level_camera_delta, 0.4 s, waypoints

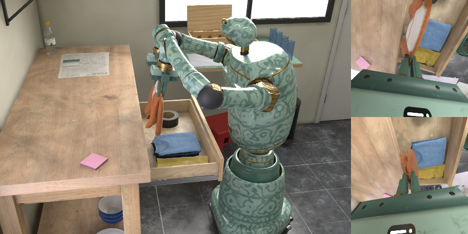R -72 677 1525, -12 99 -11, 97 14 19, 8. L -53 678 1400, -16 99 5, 97 15 19, 7. Base. Camera 1737, 1 49 87, 100 -1 0

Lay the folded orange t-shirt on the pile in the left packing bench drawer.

R512608503499499503498 L512609502499500503499 B500500500
